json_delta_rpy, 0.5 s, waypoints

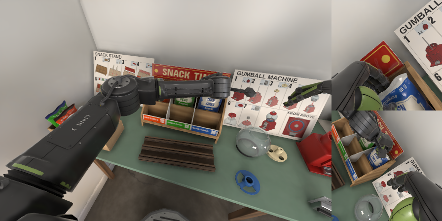R 377 -323 337, 0 1 -100, 89 46 0, 96, tips 15 -12 123, 21 106 124, 4 106 125, -13 107 122, -28 104 102. L 628 -138 203, 37 -4 -93, -92 12 -37, 23, tips 15 -28 125, 21 -66 126, 4 -65 125, -12 -67 122, -28 -68 109. Base. Head 9 45. Camera 103 9 582, 70 11 -71, 16 -99 0

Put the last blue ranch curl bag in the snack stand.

{"right": {"position": {"x": 0.2, "y": 0.1, "z": -0.1}}, "left": {"position": {"x": -24.2, "y": 2.9, "z": 53.5}, "rotation": {"roll": 0.0, "pitch": 0.1, "yaw": 0.0}, "grip": 0.23, "thumb": {"thumb_x": 0.4, "thumb_y": -0.8, "thumb_z": 0.0}, "index": {"index_x": 0.3, "index_y": 0.0, "index_z": 0.4}, "middle": {"middle_x": 0.0, "middle_y": -0.1, "middle_z": 0.3}, "ring": {"ring_x": 0.1, "ring_y": 0.6, "ring_z": 0.0}, "little": {"little_x": -0.1, "little_y": -0.2, "little_z": 0.0}}, "base": {"forward": 0.0, "left": 0.1, "turn_left": 0.0}}
